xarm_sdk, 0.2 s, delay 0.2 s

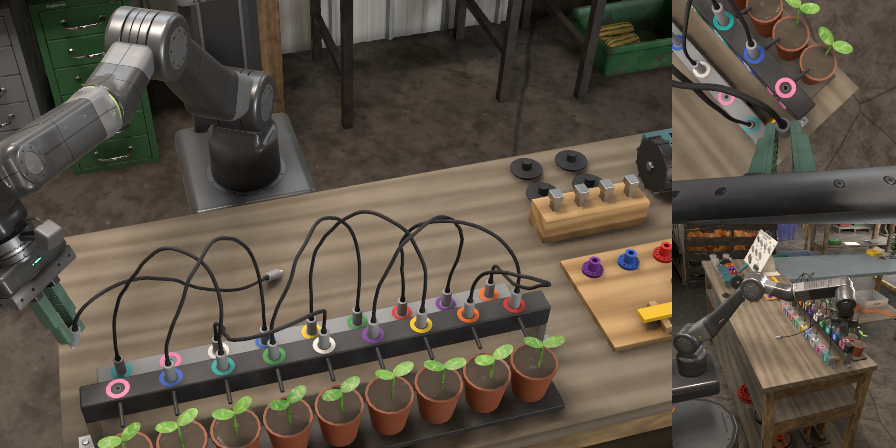R 689 -328 182, 34 31 -89, 78 -62 9, 12. Base. Camera 1504 -178 1056, -71 18 -68, 26 97 -1
arm.set_servo_cartesian([689.4, -328.3, 182.2, 174.4, -26.7, 54.1])
arm.set_gripper_position(96)
base.move(0.0, 0.0, 0.0)

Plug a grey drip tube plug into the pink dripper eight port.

arm.set_servo_cartesian([733.3, -291.0, 150.7, 179.3, -41.5, 45.5])
arm.set_gripper_position(2)
base.move(-0.1, -0.1, 0.0)
